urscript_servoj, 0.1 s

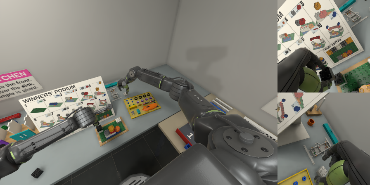R joints 65 34 -68 57 76 -49 -14, 656 -230 886, 0 -1 -100, 85 52 -1, 27, tips 15 17 124, 15 76 125, 6 43 74, -10 41 66, -22 39 59. L joints 66 21 -86 104 30 -88 87, 488 23 900, 0 0 -100, -100 -8 0, 14, tips 15 -26 124, 15 -66 125, 7 -45 63, -10 -43 56, -22 -42 51. Torso joints 467. Base. Camera 96 -42 1439, 62 -36 -70, -50 -87 0
servoj([1.1374, 0.5873, -1.1884, 1.0025, 1.3333, -0.8579, -0.2419]) # right
rq_move(183) # right
set_thumb([0.015, 0.017, 0.124]) # right
set_index([0.015, 0.076, 0.125]) # right
set_middle([0.006, 0.043, 0.074]) # right
set_ring([-0.010, 0.041, 0.066]) # right
set_little([-0.022, 0.039, 0.059]) # right
servoj([1.1564, 0.3732, -1.5096, 1.8069, 0.5274, -1.5342, 1.5168]) # left
rq_move(217) # left
set_thumb([0.015, -0.026, 0.124]) # left
set_index([0.015, -0.066, 0.125]) # left
set_middle([0.007, -0.045, 0.063]) # left
set_ring([-0.010, -0.043, 0.056]) # left
set_little([-0.022, -0.042, 0.051]) # left
set_torso([0.467])
set_base([0.000, 0.000, 0.0000])

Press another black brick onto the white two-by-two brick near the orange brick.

servoj([1.1382, 0.5853, -1.1876, 0.9978, 1.3353, -0.8580, -0.2456]) # right
set_thumb([0.015, 0.018, 0.124]) # right
set_middle([0.006, 0.043, 0.073]) # right
set_little([-0.021, 0.040, 0.059]) # right
servoj([1.1609, 0.2147, -1.5156, 1.6844, 0.5228, -1.5486, 1.5165]) # left
rq_move(255) # left
set_thumb([0.019, -0.063, 0.108]) # left
set_index([0.021, -0.030, 0.107]) # left
set_middle([0.007, -0.044, 0.063]) # left
set_ring([-0.011, -0.042, 0.057]) # left
set_base([0.000, 0.000, -0.0002])
